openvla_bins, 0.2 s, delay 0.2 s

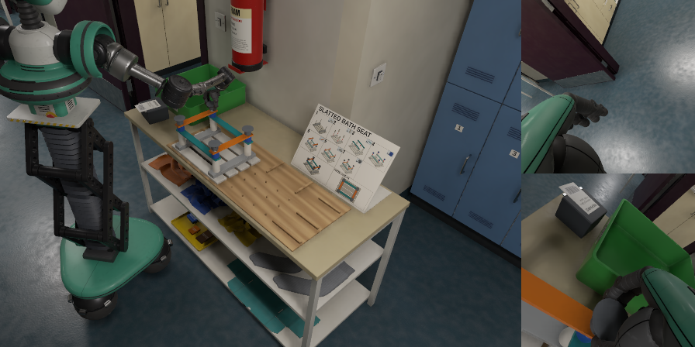R -228 -317 1984, -2 77 64, -64 -50 58, 28, tips 15 25 123, 24 68 124, 6 67 124, -10 41 57, -21 41 52. L -1110 -505 1940, -1 77 64, -14 64 -76, 96, tips 15 12 123, 21 -106 124, 4 -106 125, -13 -107 122, -28 -104 102. Base. Camera 1220, 2 -76 -65

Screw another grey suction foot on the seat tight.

127 129 129 127 179 172 35 128 128 128 128 128 128 128 128 128 128 128 128 128 128 128 128 128 128 128 128 128 255 128 128 128 128 128 128 128 128 128 128 128 128 128 128 128 128 128 128
